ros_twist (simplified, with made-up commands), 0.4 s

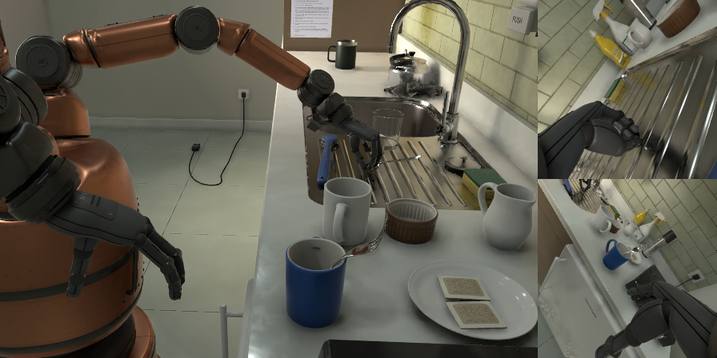R 243 -511 143, 0 0 -100, 100 0 0, 81, tips 13 -10 103, 18 89 104, 3 90 105, -11 90 102. L 725 50 5, 16 -11 -98, -82 54 -20, 2, tips 12 -32 104, 20 -46 105, 6 -47 105, -8 -34 55. Camera 320 -923 446, 16 89 -42, 99 -17 1

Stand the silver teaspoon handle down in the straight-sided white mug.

right_twist: {linear: {x: 0.000, y: 0.000, z: 0.000}, angular: {x: 0.00, y: 0.00, z: 0.00}}
right_gripper: {position: 0.081}
right_thumb: {thumb_x: 0.000, thumb_y: 0.000, thumb_z: 0.000}
right_index: {index_x: 0.000, index_y: 0.000, index_z: 0.000}
right_middle: {middle_x: 0.000, middle_y: 0.000, middle_z: 0.000}
right_ring: {ring_x: 0.000, ring_y: 0.000, ring_z: 0.000}
left_twist: {linear: {x: -0.052, y: -0.073, z: 0.000}, angular: {x: 0.01, y: 0.01, z: -0.67}}
left_gripper: {position: 0.006}
left_thumb: {thumb_x: 0.000, thumb_y: 0.000, thumb_z: 0.000}
left_index: {index_x: 0.000, index_y: 0.000, index_z: 0.000}
left_middle: {middle_x: -0.003, middle_y: 0.001, middle_z: -0.001}
left_ring: {ring_x: 0.000, ring_y: 0.000, ring_z: 0.000}
